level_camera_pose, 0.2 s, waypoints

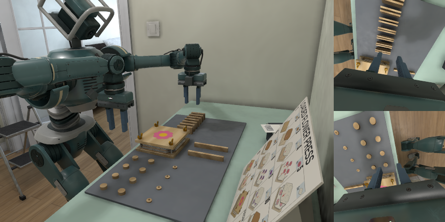R -174 325 778, 0 100 -1, -91 0 42, 40. L 96 325 1036, 0 100 0, 90 0 -43, 40. Base. Camera 1232, -1 33 94, 100 4 0
R456581444500600499409500542040 L524581509500600500590500457040 B500500500

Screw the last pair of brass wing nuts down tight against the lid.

done
